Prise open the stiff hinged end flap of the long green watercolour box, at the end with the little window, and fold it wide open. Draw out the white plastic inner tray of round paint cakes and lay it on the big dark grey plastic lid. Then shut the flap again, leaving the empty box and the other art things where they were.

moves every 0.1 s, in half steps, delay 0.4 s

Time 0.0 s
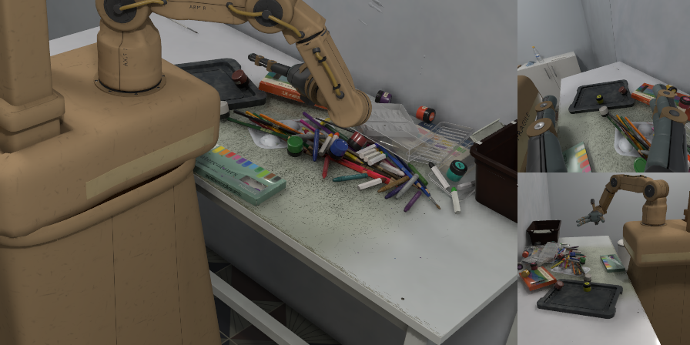C533 R523659592455507589589513544106t500437622i510562623m490562623e513616548

hold
R503502497490502501500t500506500i500494500m500494500
R505506490476506499500t500512500i500489500m500489500
R507510486464512501500i500489500m500489500
R507512484456516504500t500510499i500490499m500490499
R507512484451518505500t500507499i500490499m500490499
R507512484450520503500t500506500i500489500m500489500
R507514484452522502500t500505500i500488500m500488500
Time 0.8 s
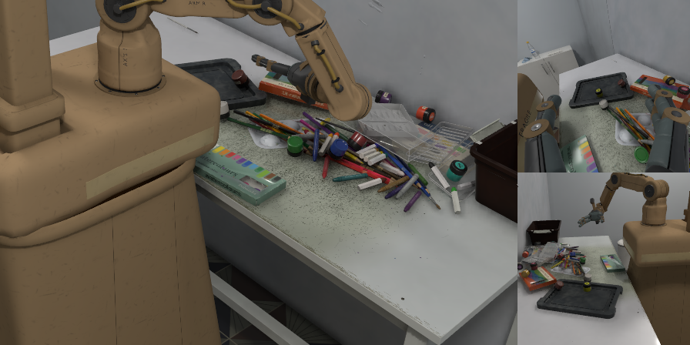C533 R523661590460521589591520537092t500446623i510553624m490553624e512609547

R504516483453524503500t500506500i500487500m500487500
R504516483453524503500t500507500i500488500m500488500
R503516482453524500500t500508500i500488500m500488500
R501516483456522498500t500509500i500489500m500489500
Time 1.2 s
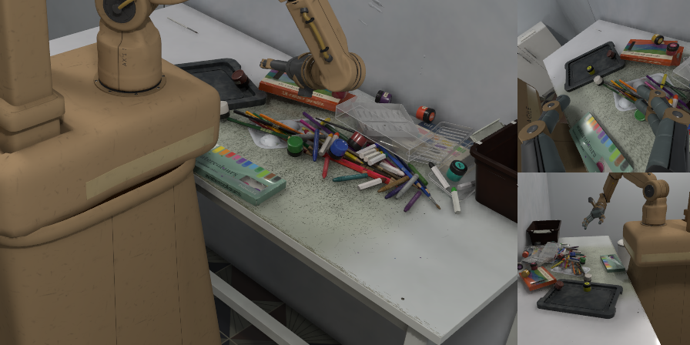C533 R525664586472551581594531512072t500454622i510541623m490541623e507595547

R501516486462520498500t500509500i500495500m500495500
R502510490475514498500t500509500i500496500m500496500
Rt500511500i500498500m500498500
R502502499497500500500t500503499i500496499m500496499
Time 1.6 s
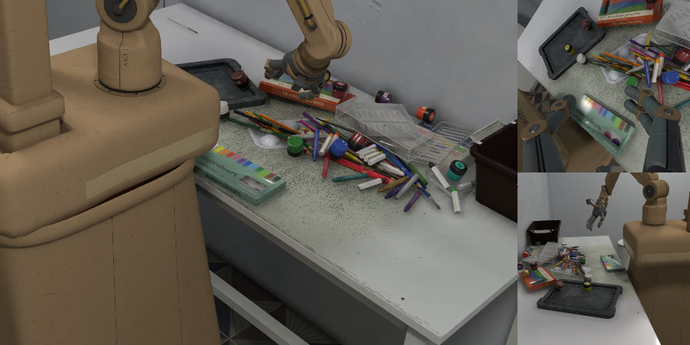C533 R525668582485576563594531484050t500462622i510527623m490527623e500585551

Rt500510498i500490498m500490498
Rt500503500i500499500m500499500
Rt500507499i500497499m500497499
Rt500500501i500504501m500504501
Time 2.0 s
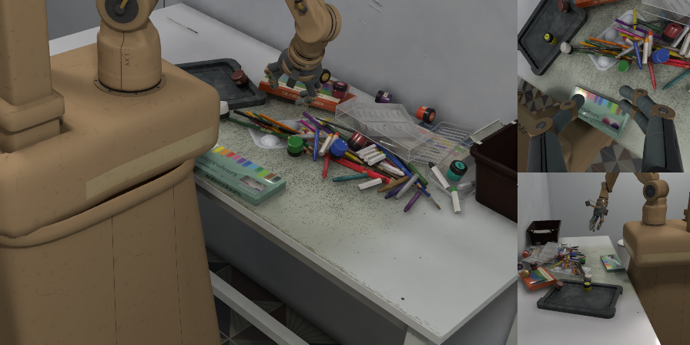C533 R526670580490583555592528475036t500473622i510523623m490523623e498582553

R498508494495502504500
R490524479485504507500
R480542462472508508500
R471556444461512507500
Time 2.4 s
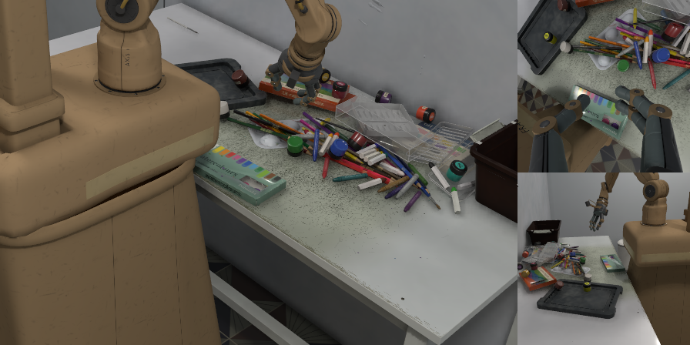C533 R526670580490583555593528475027t500478621i510520622m490520622e498582553

R466564429453516506500
R468564422449518502500
R473556425449518493500
R482546436456516482500
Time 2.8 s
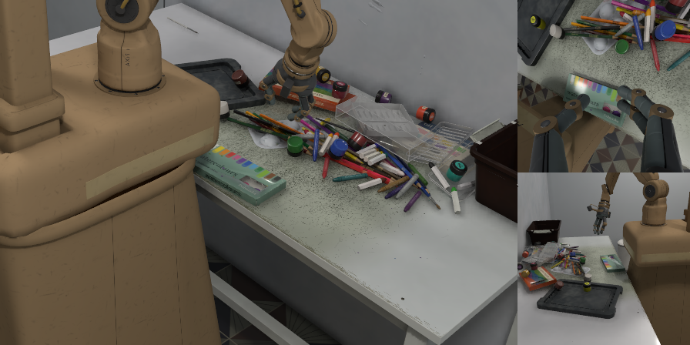C533 R521679572488591539589527464031t500476622i510522623m490522623e499583553

R491536455468514475500
R497526479482512473500
R501516502495510473500
R499512514505508475500
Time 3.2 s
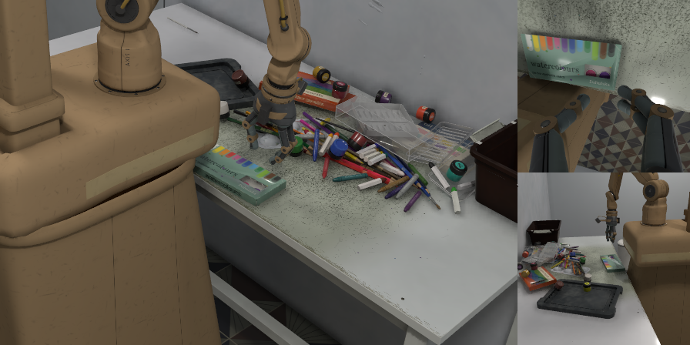C533 R516691555496600507584508446031t500476622i510522623m490522623e500584553

R498504523510508481500
R500500521510506487500
R500500516508504491500
R501500507
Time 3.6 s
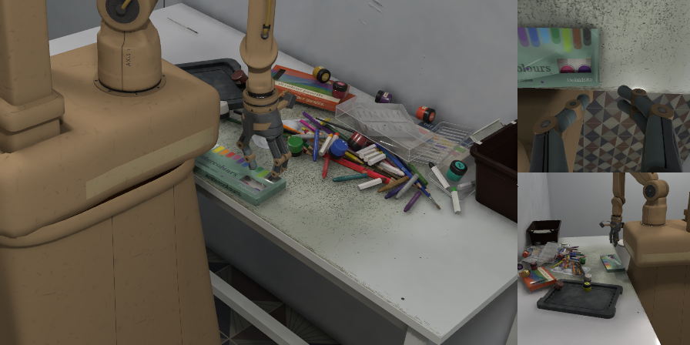C533 R516695554516599501579488439031t500476622i510522623m490522623e502586554

hold
hold
R501522510
R501542520501498502500
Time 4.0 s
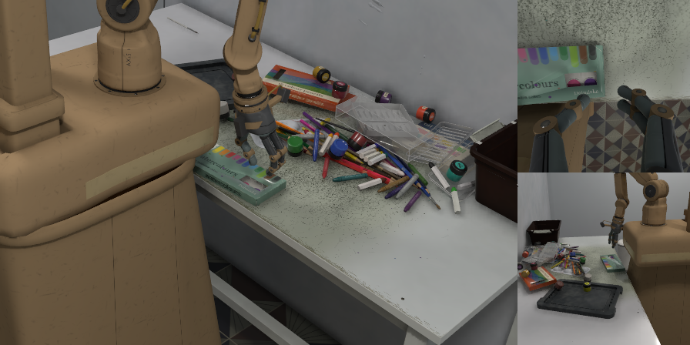C533 R515695557523597506576486436031t500476622i510522623m490522623e502587554

R504546517
R505540509500500500500
R504530505
R503520503
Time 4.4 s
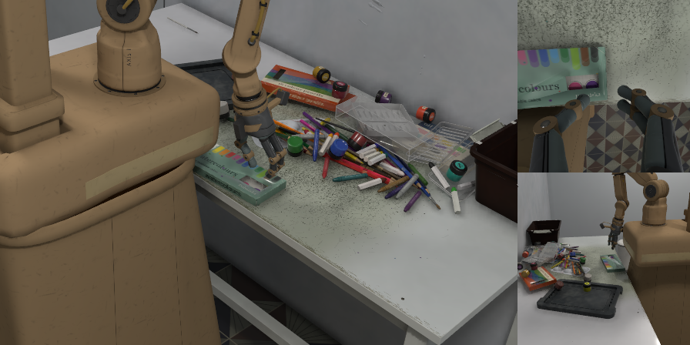C533 R515700560523597506576486437031t500476622i510522623m490522623e505591556

R503514500
R502510499
R502506499
R501506502
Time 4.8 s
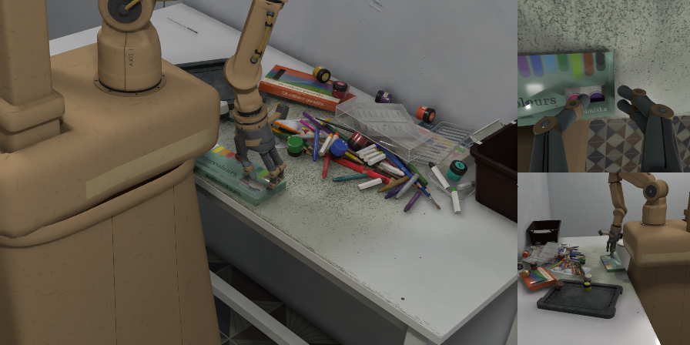C533 R516707561523597506576486437031t500476622i510522623m490522623e509598558

R501504502
hold
hold
R502504499
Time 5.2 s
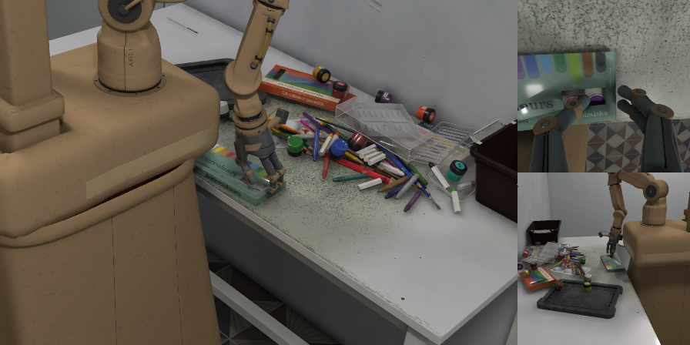C533 R516708561523597506576486437031t500476622i510522623m490522623e510600557

R502506499
R500504500
hold
hold
R503504500t500499500
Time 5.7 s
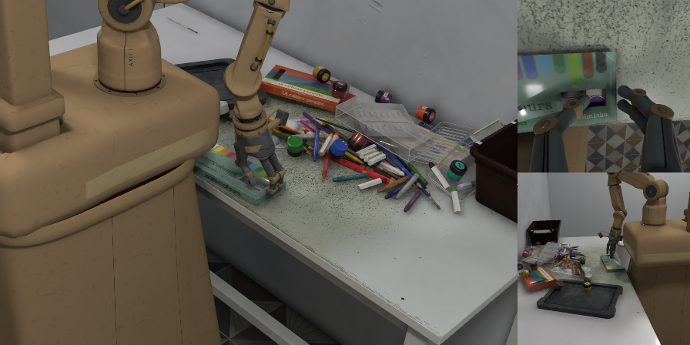C533 R516709561523597506576486437031t500477622i510522623m490522623e510601557

R503506500
Rt500498501
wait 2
R504508499t500503501i500495500m500495500
R506508498t500504501
R509508495i500495500m500495500
R510508494t500501500i500499500m500499500
Rt500503499i500498499m500497499
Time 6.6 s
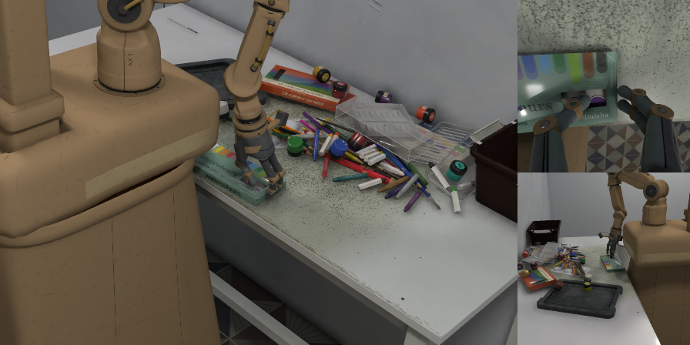C533 R516709561522597507576487437030t500477622i510522623m490522623e510601557

R506508498t500506499i500495499m500495499
R507508496t500507498m500494498
R509506495t500508499i500495499m500494499
R509506495t500507498i500496499m500494498
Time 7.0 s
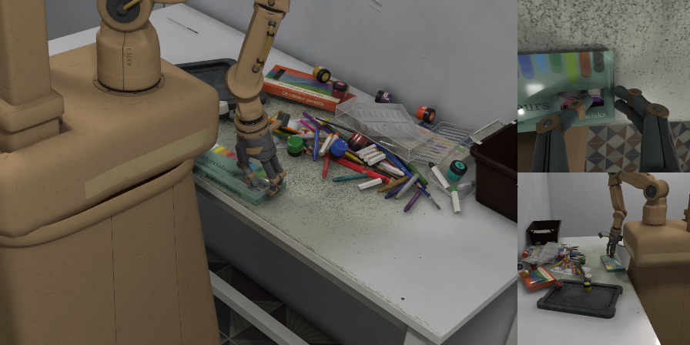C533 R517709560522597507576487437024t500480622i510518623m490519623e510601556

R507504496t500497502i500504501m500502501
R507504496t500495502
R507504496t500495503m500504502
R507502496t500495503i500502501m500502501
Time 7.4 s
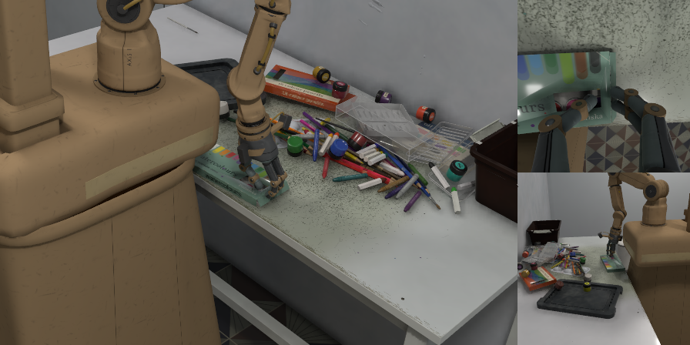C533 R518710559522597507576487437013t500486620i510512622m490514622e510602556

R506498498t500495502
R503488500t500496502
R500476503
R498466504t500501500
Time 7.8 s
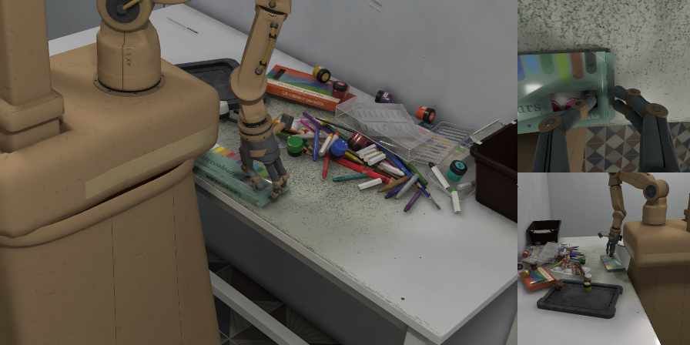C533 R519709559522597507576487437019t500483622i510517623m490517623e510601555

R498466504t500503499
R498478501
hold
hold
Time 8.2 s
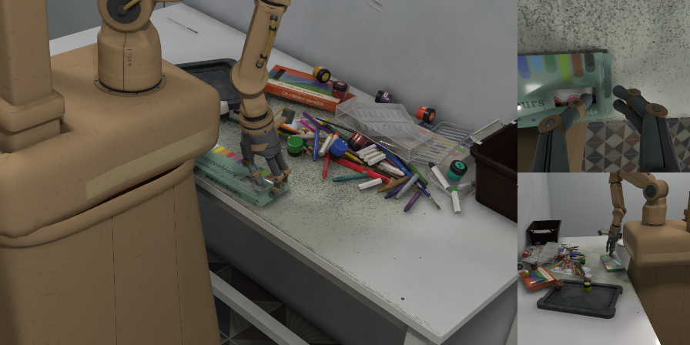C533 R519704559523597506576486437023t500479624i510517623m490517623e508596555

hold
hold
hold
R503502500
hold
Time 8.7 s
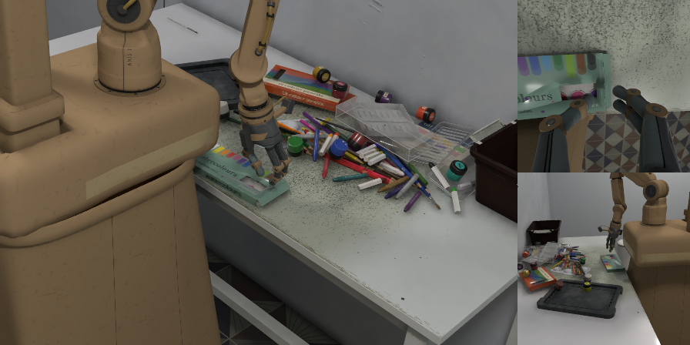C533 R518702559523597506576486437020t500482623i510517623m490517623e506593556

R503500500
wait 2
R499502496501512502500t500498500i500502500m500502500
R497504490505522503500t500492500i500508500m500507500
R495504488507526505500t500487500i500513500m500513500
R495502488507528505500t500483500i500517500m500517500
R497502490507528505500t500482500i500519500m500519500
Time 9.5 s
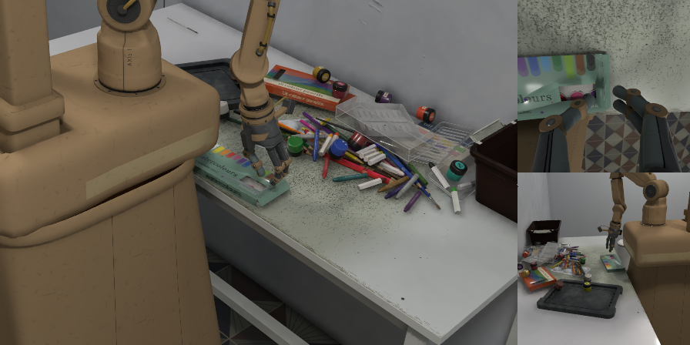C533 R518702559522597506574487434021t500482623i510517623m490518623e507593555

R497504490507526505500t500481499i500520499m500520499
R495504488505526503500t500481499i500520499m500520499
R495504488505528503500t500483500i500518500m500518500
R495504488507528505500t500484501i500518500m500518500
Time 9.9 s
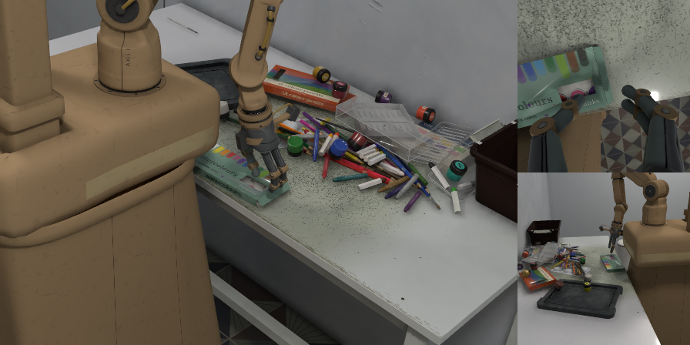C533 R517702556520598507559493420053t500466623i510533624m490533624e507594552

R497504490505526506500
R495502488505526506500t500495500
R497502490505524503500t500496499
R498502494504516502500
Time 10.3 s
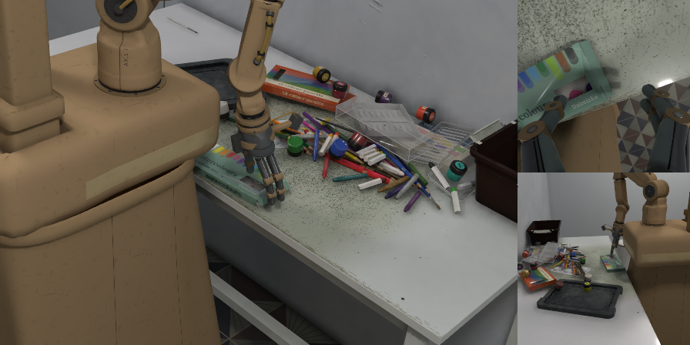C533 R516703553519598508541499409097t500444623i510556624m490556624e507594549

hold
hold
R503500500
hold
